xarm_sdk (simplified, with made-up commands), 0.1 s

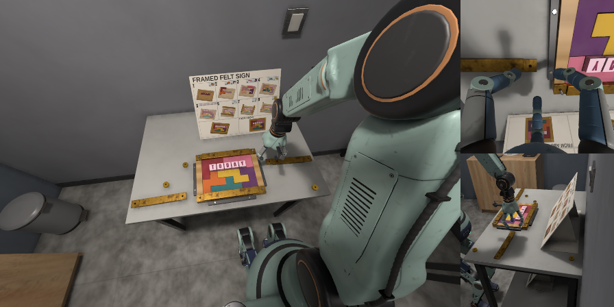R 383 -20 72, 1 1 -100, 53 84 1, 61, tips 0 -38 147, 34 19 146, -34 20 147. Base. Camera 44 200 656, 52 -7 -85, -14 -99 0
arm.set_servo_cartesian([383.5, -19.5, 72.0, 179.1, -0.1, 147.7])
arm.set_gripper_position(366)
arm.move_thumb(0.0, -38.3, 147.0)
arm.move_index(33.5, 19.1, 146.4)
arm.move_middle(-33.6, 19.5, 147.1)
base.move(0.0, 0.0, 0.0)

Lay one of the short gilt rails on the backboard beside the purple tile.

arm.set_servo_cartesian([370.4, -76.4, 70.0, 179.7, 0.0, 147.6])
arm.set_gripper_position(367)
arm.move_index(34.0, 19.2, 146.1)
arm.move_middle(-33.3, 19.4, 147.0)
base.move(-0.1, 0.1, 0.0)
